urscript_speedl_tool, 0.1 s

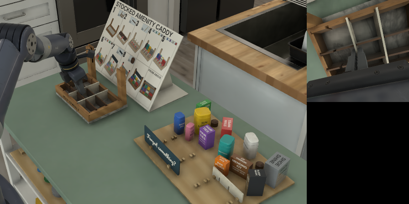R -267 917 1343, 20 97 15, 62 -1 -78, 3. Base. Camera 963, 0 59 81, 100 0 0

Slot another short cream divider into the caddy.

speedl(in_tool([-0.003, -0.001, 0.014, 0.00, 0.00, 0.00]), a=5)
rq_move(255)
set_base([0.000, 0.000, 0.00])
